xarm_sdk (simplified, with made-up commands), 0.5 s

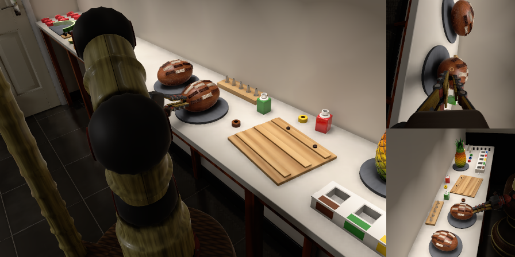R 601 155 937, 88 -31 -35, 35 -6 94, 10. Base. Camera -356 -279 1510, 77 32 -55, 32 -94 -11
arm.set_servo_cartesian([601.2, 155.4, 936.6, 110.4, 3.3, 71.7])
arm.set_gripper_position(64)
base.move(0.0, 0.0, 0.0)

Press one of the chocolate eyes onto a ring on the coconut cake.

arm.set_servo_cartesian([601.9, 155.3, 936.8, 110.5, 3.4, 71.6])
arm.set_gripper_position(135)
base.move(0.0, -0.3, 0.0)
